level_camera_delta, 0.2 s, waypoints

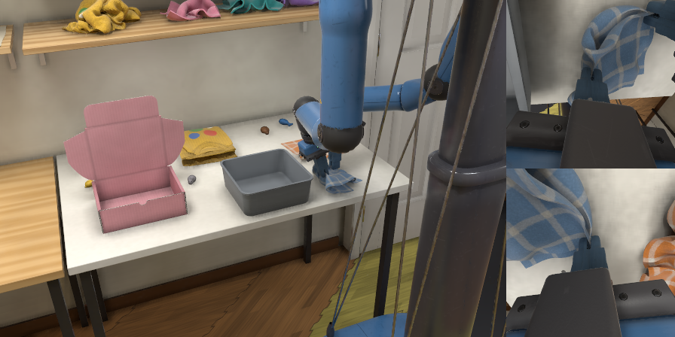R 244 786 1455, 0 100 1, -52 -1 85, 3. L 192 751 1345, 26 96 9, 89 -27 35, 2. Base. Camera 1584, -1 48 88, 100 3 0

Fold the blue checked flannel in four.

R500500498500500500503 L500500500500500500498 B500500500
